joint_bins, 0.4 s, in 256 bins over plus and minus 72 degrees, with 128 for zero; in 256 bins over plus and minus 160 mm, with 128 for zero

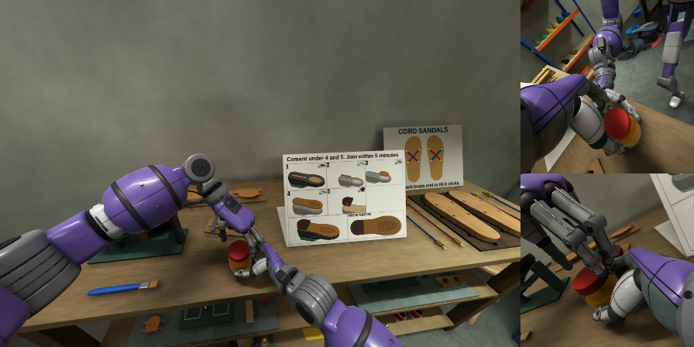R joints 29 23 -30 114 19 -33 76, 485 9 31, 23 87 -44, 97 -25 0, 56, tips 15 10 125, 25 82 125, 7 82 125, -10 43 56. L joints 97 24 -67 80 103 -86 -69, 486 12 104, 0 0 -100, 51 86 0, 76, tips 15 -1 125, 24 -92 126, 6 -92 126, -10 -41 66. Torso joints 402. Base. Camera 185 -11 505, 85 -10 -52, -12 -99 0

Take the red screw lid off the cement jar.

128 128 128 128 128 128 128 111 129 128 128 128 128 128 128 128 128 128 128 128 125 128 127 126 126 130 125 155 128 125 128 128 131 128 128 133 128 128 128 128 128 128 128 128
